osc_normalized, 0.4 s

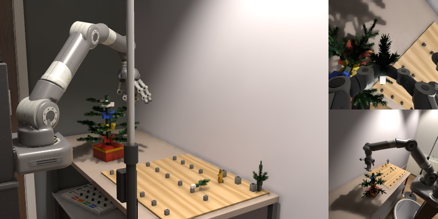R 605 389 1068, 8 -5 -100, 66 -74 9, 6, tips 0 -16 175, 30 94 176, 0 13 177, -30 100 175. Base. Camera -204 -1408 1436, 48 85 -21, 87 -49 1

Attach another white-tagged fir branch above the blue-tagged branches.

[-0.303, 0.354, 0.258, -0.158, 0.140, 0.258, 1.00, 0.000, 0.000, 0.000, 0.000, 0.000, 0.000, 0.000, 0.000, 0.000, 0.000, 0.000, 0.000, 0.000, 0.000, 0.000]
